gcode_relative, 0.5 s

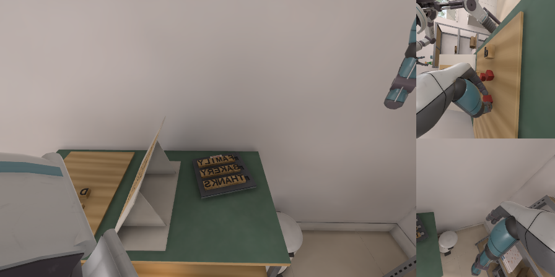R 597 76 1374, 0 0 -100, 100 0 0, 119, tips 21 -14 152, 30 130 154, 6 130 155. L -11 840 852, 69 13 -71, -21 98 -2, 8, tips 21 -37 153, 24 -77 155, 9 -55 93. Base. Camera 154 65 1492, 53 60 -60, 75 -66 0

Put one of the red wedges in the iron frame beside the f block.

T2 G91 G1 X0.1 Y0.0 Z11.7 A0.0 B0.0 C0.0 S0.0
T2 M100 (thumb) 0.8 -10.3 -3.6
T2 M100 (index) 2.0 10.2 -3.0
T2 M100 (middle) 0.0 0.6 -6.3
